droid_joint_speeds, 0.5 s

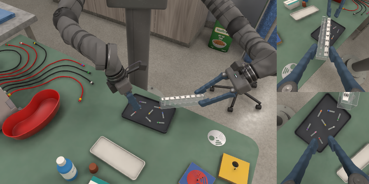R joints 74 7 -66 58 -135 106 -108, 639 40 932, -3 32 -95, 86 50 14, 30. L joints 46 43 -22 72 -116 108 -101, 623 292 973, 17 -78 -60, -98 -21 0, 33. Camera 1121 103 1577, -64 -6 -77, -9 100 0

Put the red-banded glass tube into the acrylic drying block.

[0.15, -0.22, -0.40, -0.15, -0.10, 0.10, -0.34, 0.76, 0.00, 0.00, 0.00, 0.00, 0.01, 0.00, 0.00, 0.82]
